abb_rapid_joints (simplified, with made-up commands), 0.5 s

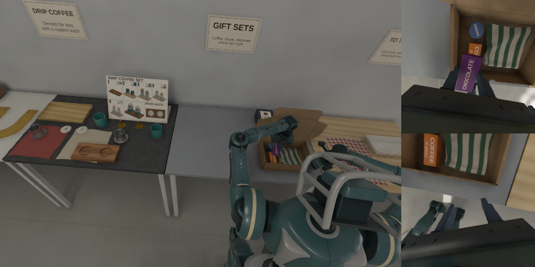R joints 104 49 -100 118 -89 77 -141, 430 -159 144, 18 11 -98, 50 -86 0, 59. L joints 94 12 -88 71 93 -94 59, 529 27 148, 1 0 -100, 1 -100 0, 40. Torso joints 337. Base. Camera -261 380 1058, 66 8 -75, 18 -98 5
T_ROB_R: MoveAbsJ [104.3,49.3,-99.9,118.1,-88.7,76.9,-141.3], v10, fine, tool0;
T_ROB_R: g_MoveTo 58.8;
T_ROB_L: MoveAbsJ [94.2,11.8,-88.2,70.7,92.6,-93.9,59.4], v10, fine, tool0;
T_ROB_L: g_MoveTo 39.6;
Set_torso [337.2];
Set_base [0.0,0.0,0.0];

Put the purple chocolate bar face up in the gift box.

T_ROB_R: MoveAbsJ [104.3,49.4,-99.9,118.2,-88.7,76.8,-141.3], v150, fine, tool0;
T_ROB_L: MoveAbsJ [94.2,11.7,-88.2,70.7,92.6,-93.9,59.5], v150, fine, tool0;
T_ROB_L: g_MoveTo 36.9;
Set_base [19.9,-69.3,2.2];
